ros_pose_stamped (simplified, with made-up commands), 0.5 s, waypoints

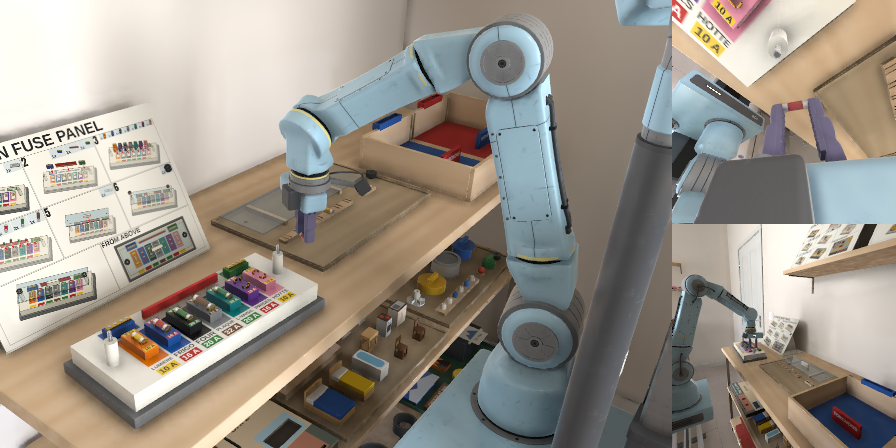R 455 81 118, 0 -1 -100, 89 -46 1, 24. Base. Camera -158 892 677, 50 -73 -47, -81 -59 5
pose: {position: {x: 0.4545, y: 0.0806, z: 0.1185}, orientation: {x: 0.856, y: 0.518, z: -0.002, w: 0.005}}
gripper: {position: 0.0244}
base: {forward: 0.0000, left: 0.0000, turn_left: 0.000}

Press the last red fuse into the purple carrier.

pose: {position: {x: 0.4744, y: 0.1921, z: 0.1597}, orientation: {x: 0.745, y: 0.666, z: -0.002, w: 0.005}}
gripper: {position: 0.0001}
base: {forward: 0.0000, left: 0.0005, turn_left: 0.000}
